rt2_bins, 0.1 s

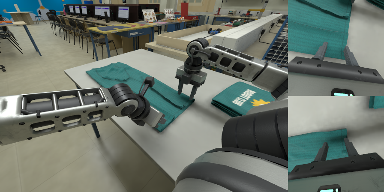R 303 -511 840, 0 0 -100, -100 -2 0, 50. L 301 -309 841, 2 -66 -75, -100 -2 -1, 51. Base. Head -43 37. Camera 103 -59 1174, 58 -54 -60, -68 -73 0

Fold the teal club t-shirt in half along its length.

0 128 128 124 128 128 128 139 128 128 125 128 128 128 137 128 128 128 128 128
